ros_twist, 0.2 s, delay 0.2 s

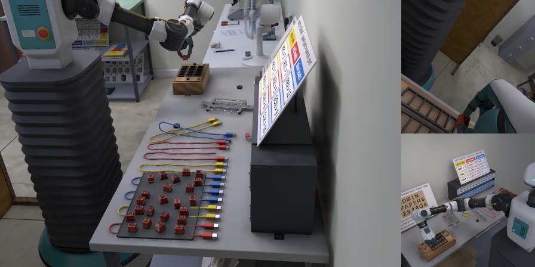R 372 -454 965, 0 1 -100, 0 100 1, 7, tips 15 32 124, 15 62 125, 6 45 63, -10 43 56, -22 42 51. Base. Camera -1477 -834 1570, 86 16 -48, 14 -99 -7

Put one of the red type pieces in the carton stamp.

twist: {linear: {x: -0.007, y: 0.004, z: -0.044}, angular: {x: 0.00, y: 0.00, z: 0.00}}
gripper: {position: 0.000}
thumb: {thumb_x: 0.000, thumb_y: 0.000, thumb_z: 0.000}
index: {index_x: 0.000, index_y: 0.000, index_z: 0.000}
middle: {middle_x: 0.000, middle_y: 0.000, middle_z: 0.000}
ring: {ring_x: 0.000, ring_y: 0.000, ring_z: 0.000}
little: {little_x: 0.000, little_y: 0.000, little_z: 0.000}
cmd_vel: {linear: {x: 0.000, y: 0.000}, angular: {z: 0.00}}
